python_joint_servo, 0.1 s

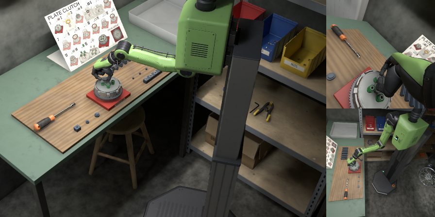R joints 2 7 98 -64 12, 503 -216 963, 0 0 -100, 99 -17 0, 0, tips 18 35 107, 19 55 108, 6 45 69, -10 42 61. Torso joints 931. Base. Camera -66 1304 2317, 13 -71 -69, -98 -21 4
arm.servo_j([0.042, 0.128, 1.702, -1.110, 0.208])
arm.gripper.move(0.000)
arm.move_thumb(0.018, 0.035, 0.107)
arm.move_index(0.019, 0.055, 0.108)
arm.move_middle(0.006, 0.045, 0.069)
arm.move_ring(-0.010, 0.042, 0.061)
torso.move(0.931)
base.move(0.000, 0.000, 0.000)

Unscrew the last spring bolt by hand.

arm.servo_j([0.042, 0.128, 1.699, -1.108, 0.207])
arm.move_thumb(0.016, 0.043, 0.103)
arm.move_index(0.021, 0.048, 0.105)
arm.move_ring(-0.010, 0.041, 0.062)
